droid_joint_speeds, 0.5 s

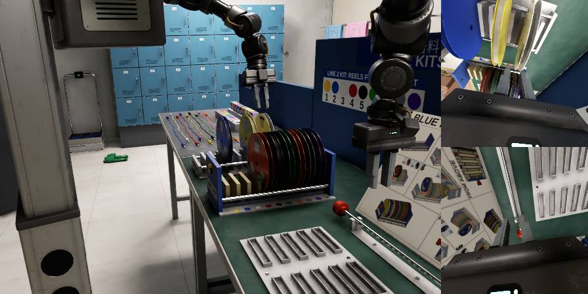R joints 84 48 -119 93 -56 -6 58, 488 -395 142, 0 0 -100, -97 24 0, 22. L joints 93 22 -125 78 -41 24 49, 583 154 218, -8 -35 -93, 97 -24 0, 20. Torso joints 924. Base. Camera -99 -819 413, 45 85 -28, 88 -47 -3

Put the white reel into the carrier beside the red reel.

[0.00, 0.00, 0.00, 0.00, 0.00, 0.00, 0.00, 0.80, -0.03, -0.01, -0.05, -0.18, 0.00, 0.11, -0.12, 0.82, -0.001, 0.000, 0.000, 0.000]
